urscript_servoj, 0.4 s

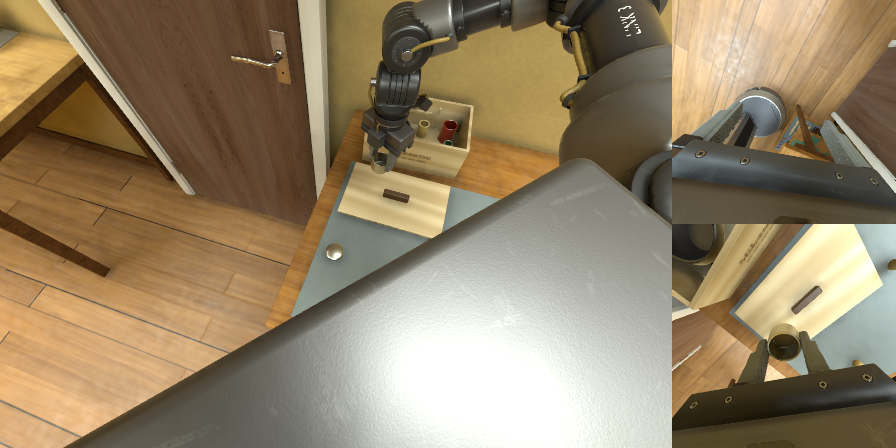R joints 94 49 -120 106 -63 -4 43, 469 -366 158, 0 1 -100, -98 -20 0, 43. L joints 125 55 -128 128 -72 10 -144, 411 371 318, 0 0 -100, 84 -54 0, 110. Torso joints 861. Base. Head -30 62. Camera 106 -32 738, 41 -23 -88, -50 -87 0
servoj([1.6436, 0.8575, -2.0985, 1.8544, -1.0982, -0.0768, 0.7579]) # right
rq_move(156) # right
servoj([2.1807, 0.9549, -2.2282, 2.2330, -1.2534, 0.1823, -2.5198]) # left
rq_move(0) # left
set_torso([0.861])
set_base([0.000, 0.000, 0.0000])
set_head([-0.5219, 1.0826])

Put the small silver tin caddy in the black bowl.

servoj([1.6758, 0.8447, -2.1029, 1.4684, -1.1239, 0.1150, 0.5038]) # right
rq_move(179) # right
servoj([2.1798, 0.9548, -2.2285, 2.2317, -1.2530, 0.1821, -2.5210]) # left
set_base([0.000, 0.000, -0.0002])
